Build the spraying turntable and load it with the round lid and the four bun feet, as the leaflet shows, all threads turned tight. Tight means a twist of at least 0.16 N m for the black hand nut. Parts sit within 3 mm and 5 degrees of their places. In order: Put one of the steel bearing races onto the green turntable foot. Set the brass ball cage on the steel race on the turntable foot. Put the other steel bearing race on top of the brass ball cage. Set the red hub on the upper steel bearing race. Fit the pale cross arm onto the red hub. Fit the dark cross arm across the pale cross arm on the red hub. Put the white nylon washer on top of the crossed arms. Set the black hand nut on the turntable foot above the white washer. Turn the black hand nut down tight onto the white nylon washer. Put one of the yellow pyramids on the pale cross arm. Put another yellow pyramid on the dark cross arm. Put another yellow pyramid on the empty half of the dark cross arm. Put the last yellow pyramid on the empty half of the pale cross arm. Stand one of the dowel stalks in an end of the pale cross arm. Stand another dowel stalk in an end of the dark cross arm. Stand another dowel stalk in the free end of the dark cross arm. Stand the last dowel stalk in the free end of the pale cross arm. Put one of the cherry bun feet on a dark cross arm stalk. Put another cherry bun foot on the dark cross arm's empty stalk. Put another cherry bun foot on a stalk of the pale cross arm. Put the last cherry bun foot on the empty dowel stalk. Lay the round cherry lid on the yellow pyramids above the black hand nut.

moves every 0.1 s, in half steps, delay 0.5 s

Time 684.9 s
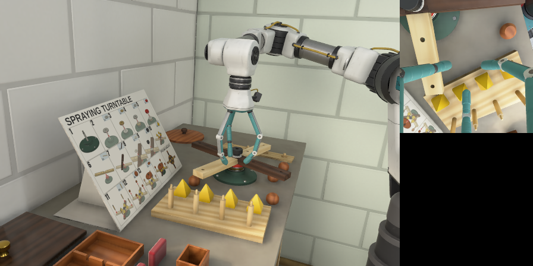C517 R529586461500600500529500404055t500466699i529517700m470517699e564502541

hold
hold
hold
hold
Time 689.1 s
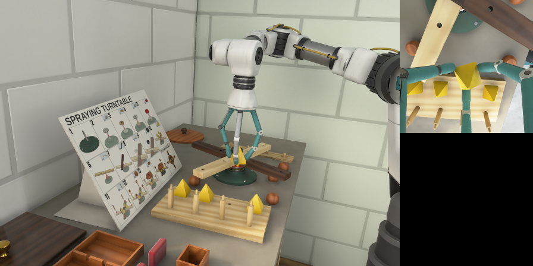C517 R534584473500600499578500437041t500473699i523513699m476514699e574504552

R533486601500450500500
R533494601502448501500
R529508596503450499500
R528520589503454499500
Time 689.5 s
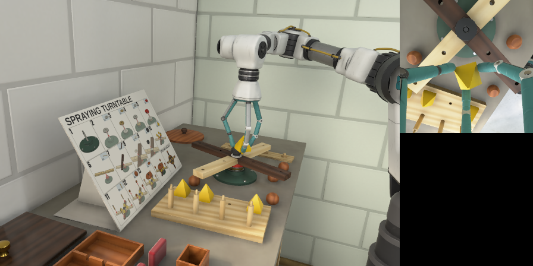C517 R539582489500600500592500462041t500473699i523513699m476514699e588506563

R522534566501466498500
R516540542500476500500
R508532520
R503518506502494501500
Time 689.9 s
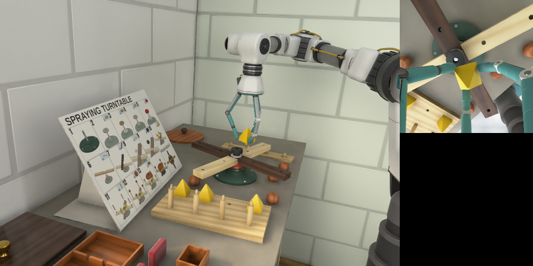C517 R543581506500600500599500489041t500473699i523513699m476514699e604509571

R502506501i492494498m508493498
hold
hold
hold
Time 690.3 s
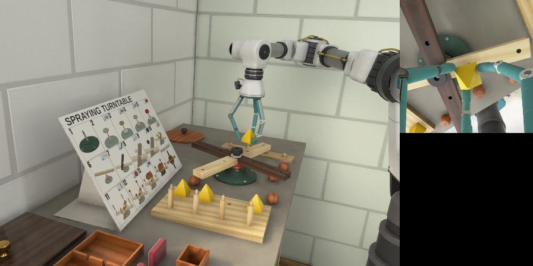C517 R546586515500600499600500505041t500473699i523513699m476514699e612513574

R501500498500504500500
R503502499500506500500
R503508499
R503514499
R501518498
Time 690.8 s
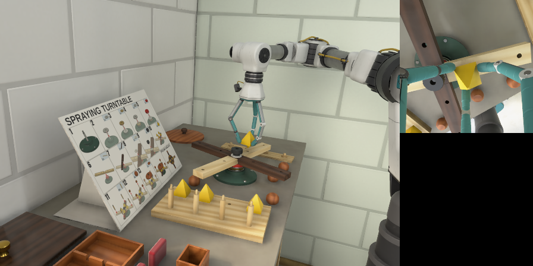C517 R546588515500600500600500506041t500473699i522513699m476513699e612514574

R501520498
R502524496
R502524496
R502518496
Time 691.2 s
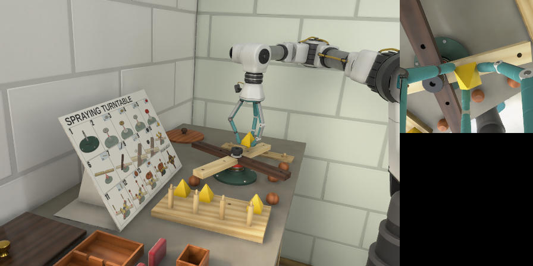C517 R546588516500600500600500503041t500473699i522513699m476513699e612514575

hold
hold
hold
hold
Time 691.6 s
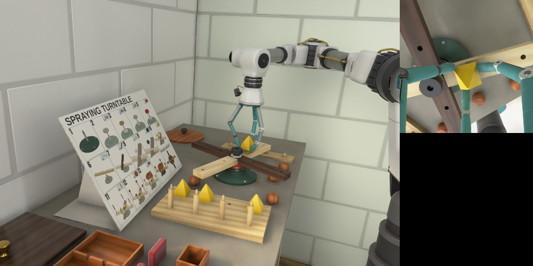C517 R546593516500600500600500503041t500473699i522513699m476513699e612515575

Rt500504499i497497499m505497499
Rt500499500i500500501m500500501
Ri501500500m499500500
Rt500498500i501501500m498501500
Rt500498500i502501499m498501499
Rt500497500i502501500m498501500
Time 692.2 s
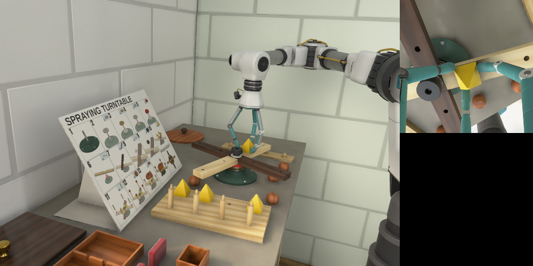C517 R546594516500600500600500503041t500473699i522513699m476513699e612516575

Rt500496500i505503500m497502500
hold
hold
Rm499501500
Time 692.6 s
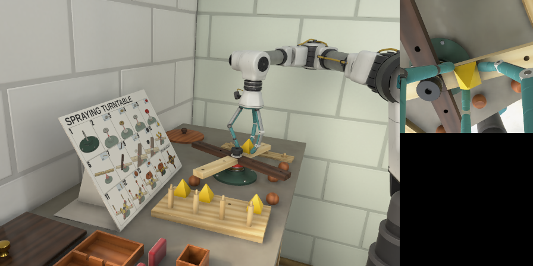C517 R546594516500600500600500503045t500471699i524514699m474514700e612516575

hold
hold
R501480498
R501458498
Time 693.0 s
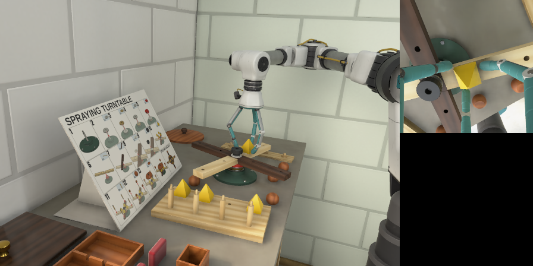C517 R546594516500600500600500503054t500466699i529517699m471516699e612516575

R500426496e504476500
R493408487500498500500
R470416462500492500500
R446442436500486500500i501500500
R424476413500482500500
R413504403500480500500
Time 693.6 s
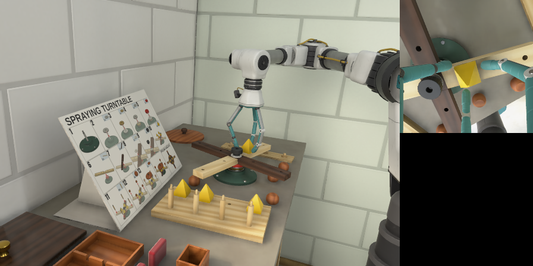C517 R546591516500600500600500503055t500466699i529517699m470517699e612514575

R411520397500480500500e379490434
R411526397500478500500e387494432
R411528397500478500500e390496425
R410528397501478503500
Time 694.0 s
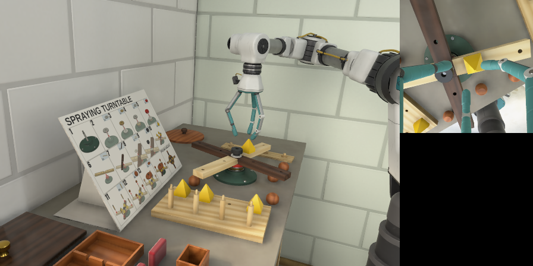C517 R541579510500600500600500507055t500466699i529517699m470517699e602509570

R410528397501478503500
R411528397499480502500
R411528397499480502500
R411528397498478504500
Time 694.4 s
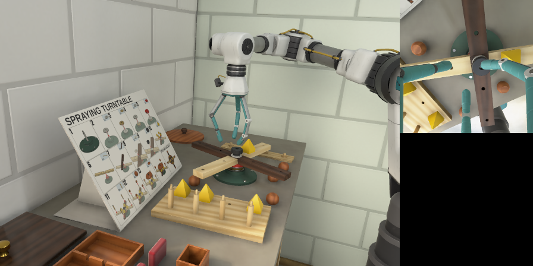C517 R527582494501600500598499519055t500466699i530517699m470517699e582507559

R416528402498480504500
R421524409501480503500
R437520426501484503500
R451514443501488503500
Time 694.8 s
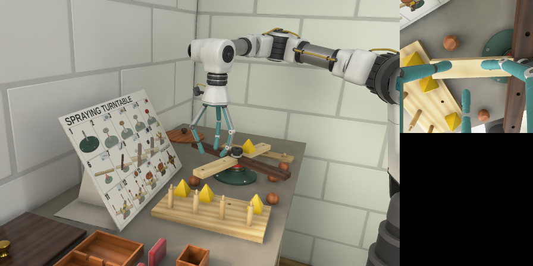C517 R512587478501600500595499530055t500466699i530517699m470517699e566509544

R473508466
R487502482
hold
hold
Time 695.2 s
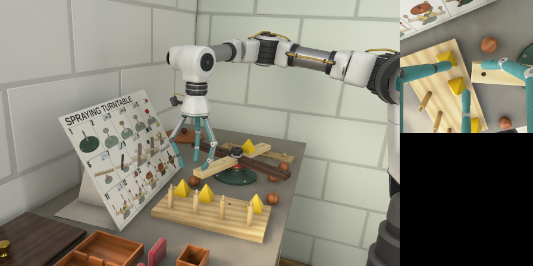C517 R498591463501600500591499541055t500466699i530517699m470517699e554512529

hold
hold
R503510499
R503522499
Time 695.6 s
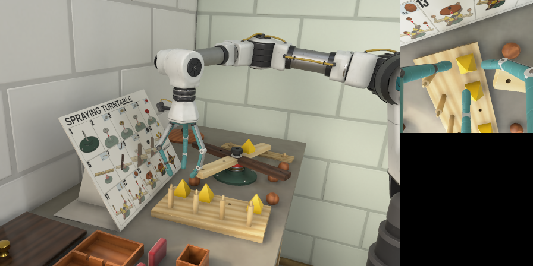C517 R493593458500600501590499544055t500466699i530517699m470517699e552513524

R503540499
R501550498
R502556496
R502554496
R501546498
R503538499
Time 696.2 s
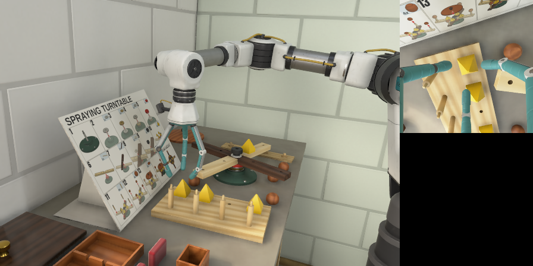C517 R493595458500600500590500544055t500466699i530517699m470517699e552514524

hold
R503512499
hold
Rt500502500i498499500m502499500
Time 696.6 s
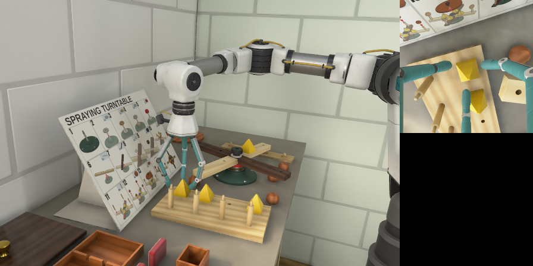C517 R493604458500600500590500544055t500466699i530517699m470517699e551519524

Rt500507500i493496500m507496500
Rt500511500i490495500m510494500
Rt500501500i497499500m503499500
Rt500504499i493496498m507496498
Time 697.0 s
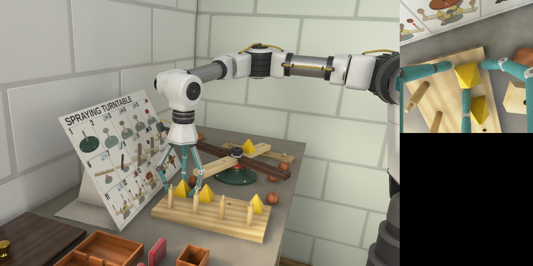C517 R493608458500600500590500544055t500466699i530517699m470517699e551521524

Rt500507498i490494497m510494497
Ri491495497
Rt500509498i491494497
hold
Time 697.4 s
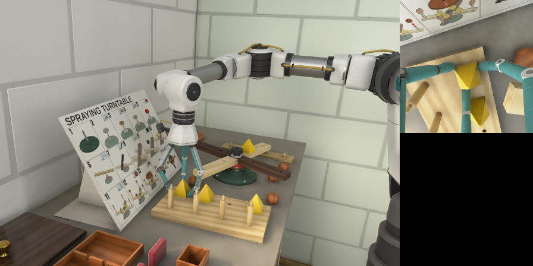C517 R493608458500600500590500544043t500473699i524514700m476514700e551521524

Ri492494498
Rm509494497
hold
hold
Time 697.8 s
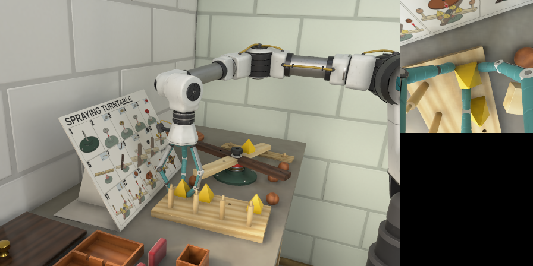C517 R493608458500600500590500544041t500472699i523513699m477513699e551521524

R502482496e502488501
R501464498
R504440502500496500500
R509422509500492500500
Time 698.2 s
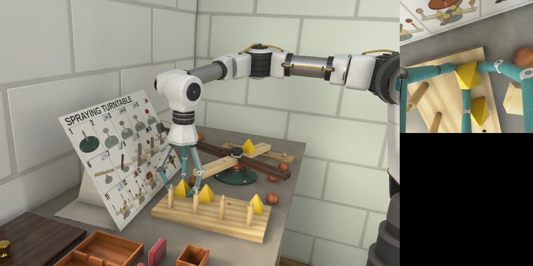C517 R493608458500600500590500544041t500473699i523513699m477513699e551521524

R519408528500480500500
R531404548500468500500i491493498m508493498
R540414566500460500500
R546432576500454500500
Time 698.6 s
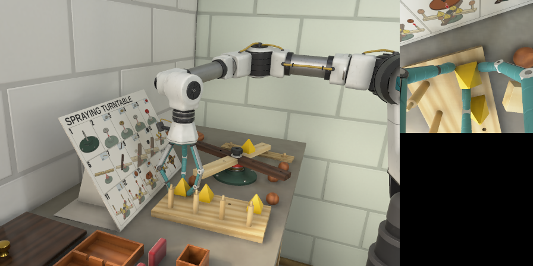C517 R493605458500600500590500544041t500473699i523513699m477513699e551518524

R548454581501450498500
R550468582501448498500
R550478582501448498500
R550484582501450498500
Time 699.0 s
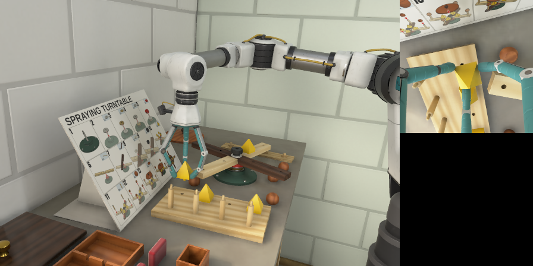C517 R496592463500600500584500554041t500473699i523513699m477513699e556511531

R550488582501450498500e562500566
R548490581500450500500e564500563
R548492581500450500500
R548494581500450500500t500508498i492492497
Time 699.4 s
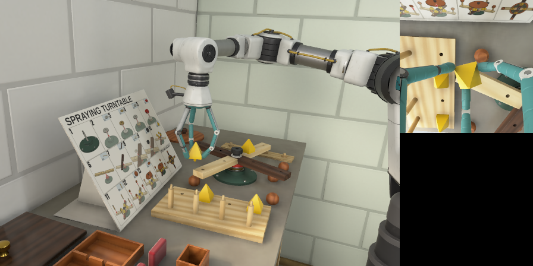C517 R503584476499600500566500575041t500473699i523513699m477513699e565509543

R550496582501448498500
R548498581501448498500
R547504579501450498500
R544512572501456498500
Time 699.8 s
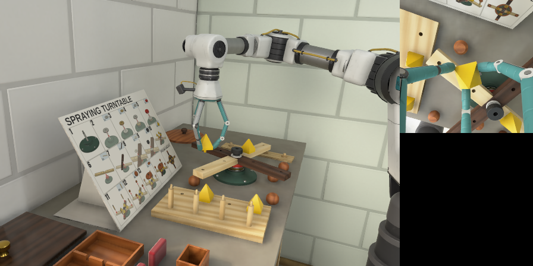C517 R511583490500600500543500590041t500473699i523513699m477513699e575509554

R536524557501464498500
R526530541501474498500
R516524522
hold
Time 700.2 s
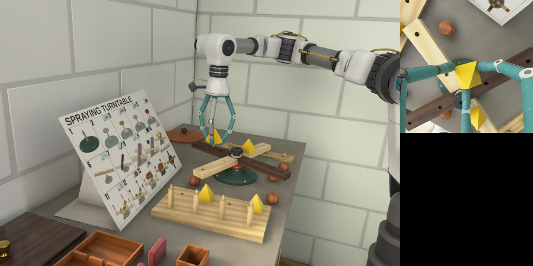C517 R517582501500600500519500598041t500472699i524512699m477513699e584510561

hold
hold
Ri492494498m507493498
R502498496499500502500
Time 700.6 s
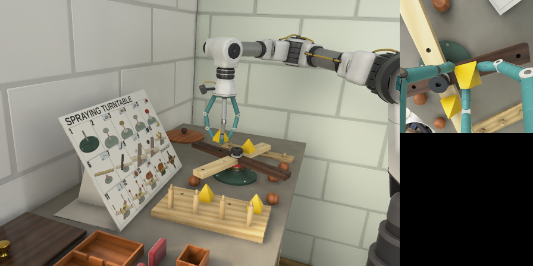C517 R523586512500600500496500600041t500472699i524512699m477513699e594514567

hold
hold
hold
R501500498500498500500
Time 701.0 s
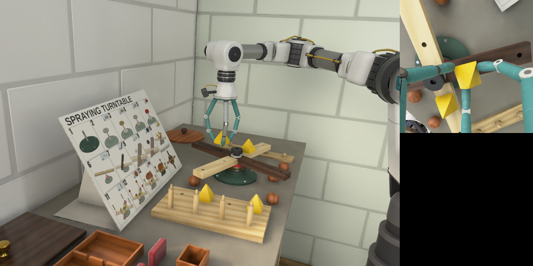C517 R524588513501600500495500600041t500472699i523512699m477513699e594514567

R502502501
R502508501
R502514501500498500500
R501518498
R501520498
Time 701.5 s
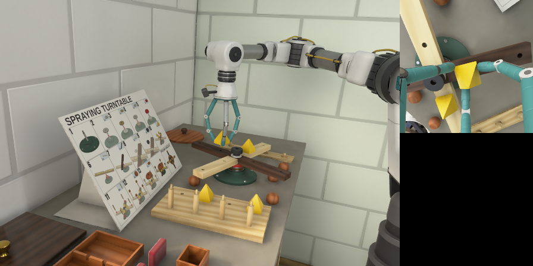C517 R524588513500600500495500600041t500472699i523513699m477512699e594514568

R501524498
R504524497i493493498e502504501
R504518497
R502508496
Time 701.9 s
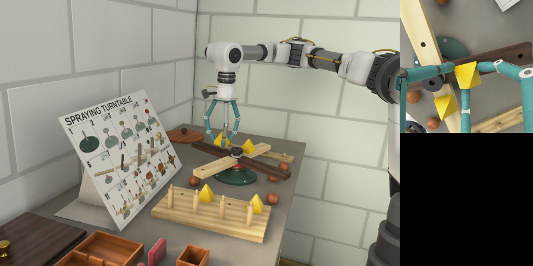C517 R524589513500600499494501600041t500472699i523513699m477512699e594515568

hold
hold
hold
hold
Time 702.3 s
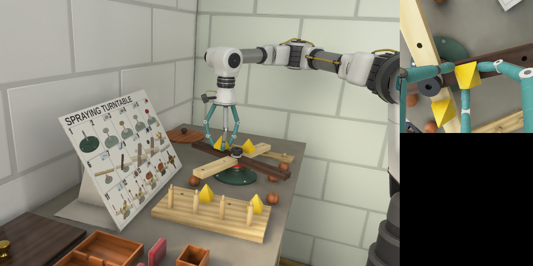C517 R524594514501600500493501600041t500472699i523513699m477512699e594516568

Rt500504499i497496499m504497499
Rt500501500i500500501m500500501
Rt500499500i501501500m499500500
Rt500498500i501501500m498501500
Rt500498500i502501499m498501499
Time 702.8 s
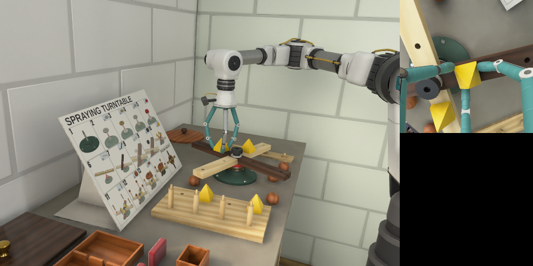C517 R524594513500600499493501600041t500472699i523513699m477512699e594516568

Rt500497500i503501500m497501500
Rt500497500i505503500m496503500
hold
Ri502502500
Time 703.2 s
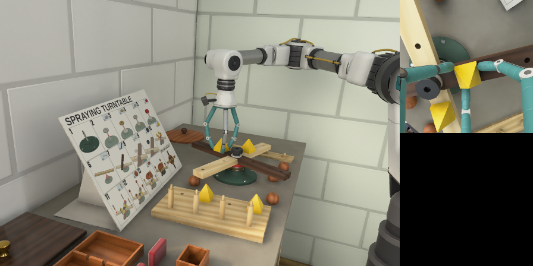C517 R524594513500600499493501600045t500470699i525514700m475513700e594516568

Rt500499500m499501500
hold
hold
R502480496
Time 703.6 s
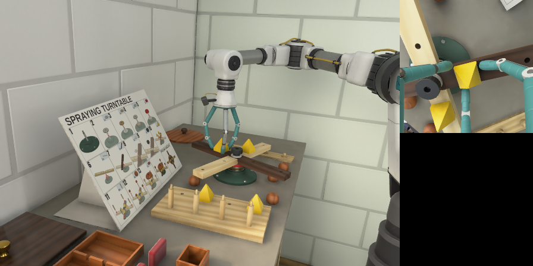C517 R524594513500600499493501600052t500467699i529516699m472515699e594516568

R502462492
R502442470
R503436443
R504446410
R503464386
R506482372e428482451
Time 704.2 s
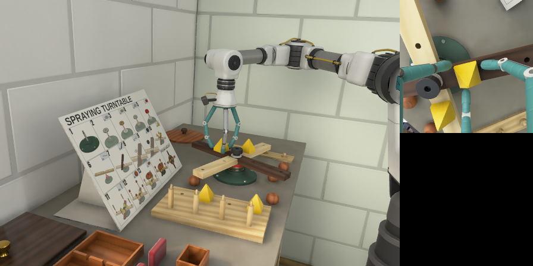C517 R524592513500600499493501600055t500466699i530517699m471517699e594515568

R505492365
R506498363
R506500363
R507504370
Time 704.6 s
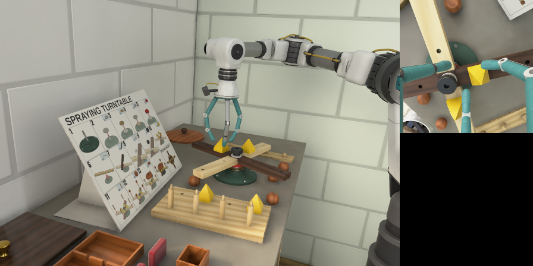C517 R524584502500600499493501600055t500466699i529517699m471517699e588512564

R505506383
R505512408
R505518435
R503516463
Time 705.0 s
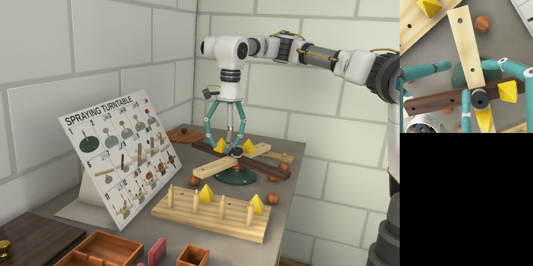C517 R525584481500600500493500600055t500466699i529517699m471517699e575509554

R503510481
hold
hold
hold
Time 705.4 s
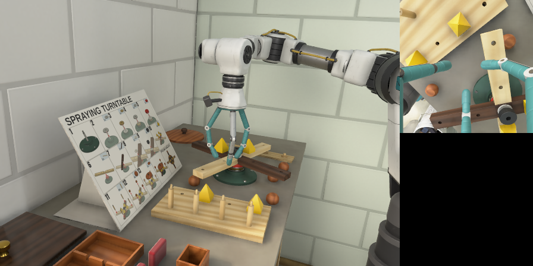C517 R525585465500600500493500600055t500466699i529517699m471517699e565510544

B499500499
B493503489
B483507472
B474512455
B468514445
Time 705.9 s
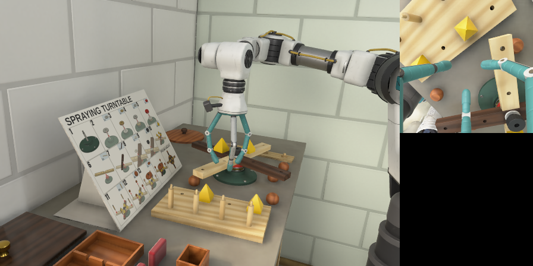C517 R525587463500600499493501600055t500466699i529517699m471517699e564510543

B468515445
B473512455
B483507472
hold
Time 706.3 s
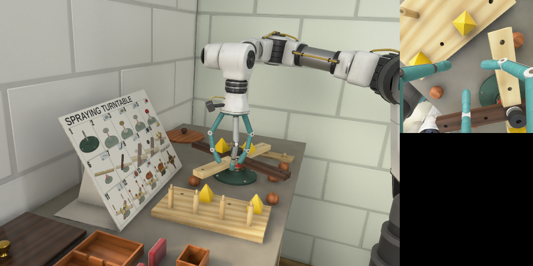C517 R531587467501600499499501600055t500466699i529517699m471517699e578510544

hold
hold
hold
hold
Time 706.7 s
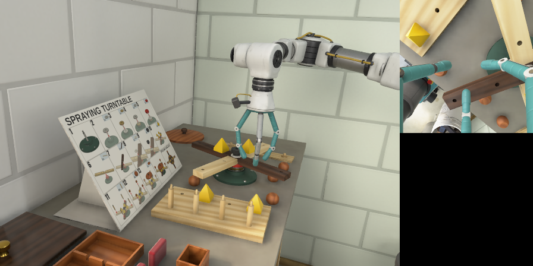C517 R549587474500600499513501599055t500466699i529517699m471517699e603510545

hold
hold
hold
R499500487500508500500
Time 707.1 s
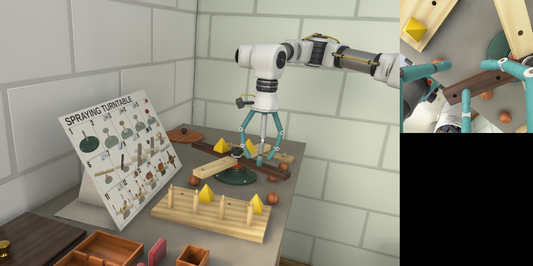C517 R550587475500600499514501599055t500466699i529517699m471517699e604510545

R498502479500516500500
R494504463500528500500
R491506452500538500500
R490508441502546501500
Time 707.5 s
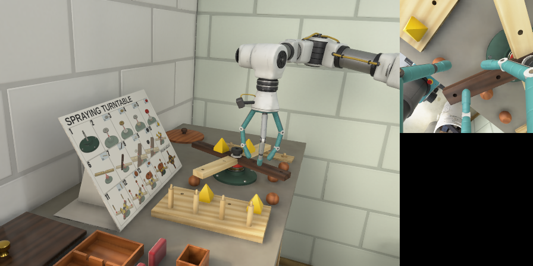C517 R550587475500600499514501599055t500466699i529517699m471517699e604510545

R489510437502550501500
R489510435502550501500
R489510435500552500500
R489510435500552500500
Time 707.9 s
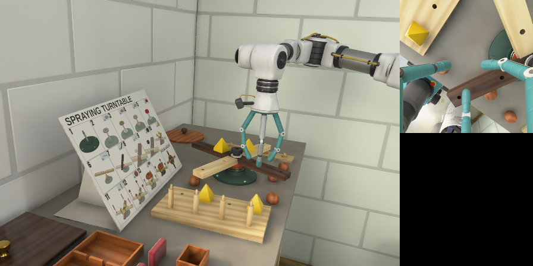C517 R549588471500600499523501597055t500466699i529517699m471517699e601510542

R489510435500552500500
R489510435500552500500
R489508435500552500500
R489508437500550500500e465498453
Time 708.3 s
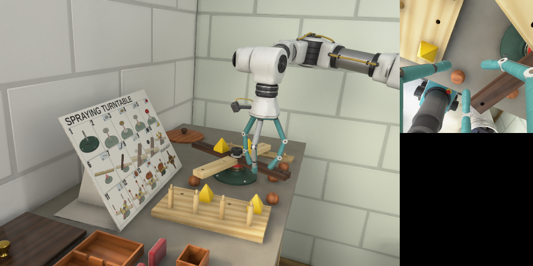C517 R547589462500600500548500588055t500466699i529517699m471517699e594510535

R490508441500548500500e469494454
R491508450500540500500e475496462
R494506461500530500500e483498472
R497502474499518502500e490504485
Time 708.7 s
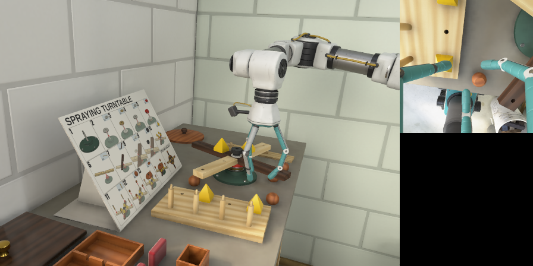C517 R545591452500600500571500570055t500466699i529517699m471517699e587511528

hold
hold
hold
hold
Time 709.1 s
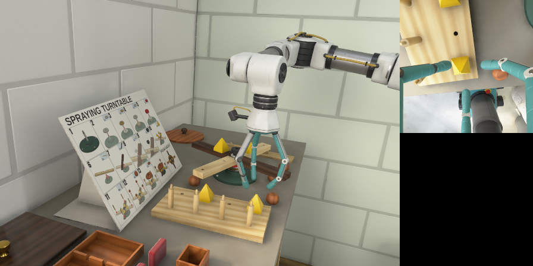C517 R543593443501600500587499550055t500466699i529517699m471517699e583510521

R502510499
R502522499
R502540499
R501550498500502500500
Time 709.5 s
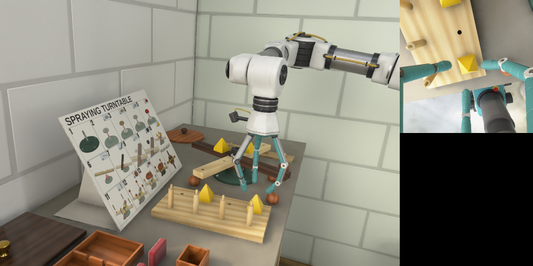C517 R543593441500600500589500545055t500466699i529517699m471517699e582510520

R501556498
R501554498
R502548499
R501538498502500501500
